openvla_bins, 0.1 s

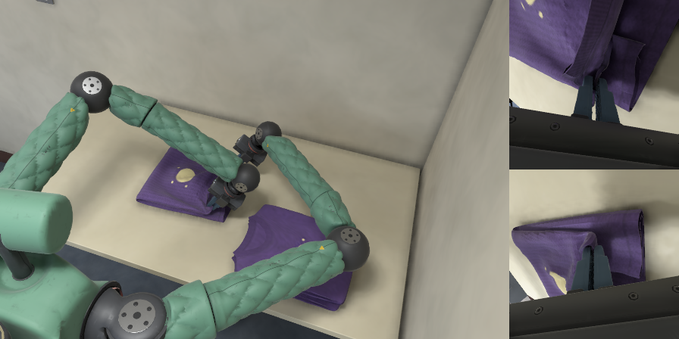R -67 -25 1641, -54 45 71, 77 60 21, 3. L -140 119 1496, -55 45 71, 77 61 20, 6. Base. Camera 1192, 3 -71 -71

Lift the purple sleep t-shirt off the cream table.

129 129 129 127 127 129 0 128 130 129 128 128 128 13 128 128 128
